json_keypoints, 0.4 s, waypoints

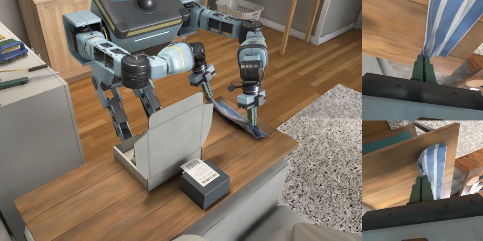R 416 128 91, 30 24 -92, -5 97 23, 2. L 661 137 90, 30 -6 -95, -5 100 -8, 2. Base. Camera 1263 -703 866, -61 49 -62, 61 79 3
{"right": {"points": [380.0, 99.8, 201.9, 416.4, 117.7, 88.5, 415.3, 138.9, 93.5]}, "left": {"points": [624.5, 143.7, 204.5, 660.1, 147.9, 89.4, 661.3, 125.6, 91.1]}, "base": [0.0, 0.0, 0.000]}

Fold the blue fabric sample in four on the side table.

{"right": {"points": [378.6, 68.8, 154.9, 416.4, 57.4, 39.7, 413.9, 99.1, 42.3]}, "left": {"points": [623.8, 86.6, 154.7, 658.9, 107.9, 39.9, 661.1, 65.5, 40.6]}, "base": [-0.5, 0.2, 0.000]}
